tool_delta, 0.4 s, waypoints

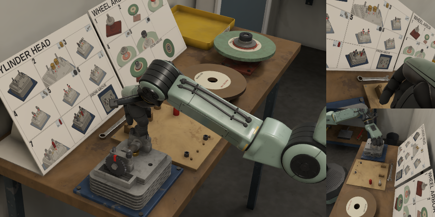R -34 800 1125, -2 100 7, -28 -7 96, 5, tips 11 38 128, 24 73 130, 8 53 90, -13 48 80. Camera 918, 3 55 84, 100 -5 0

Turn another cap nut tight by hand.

R497477502500501499499t512501501i500500500m500500500r500500500
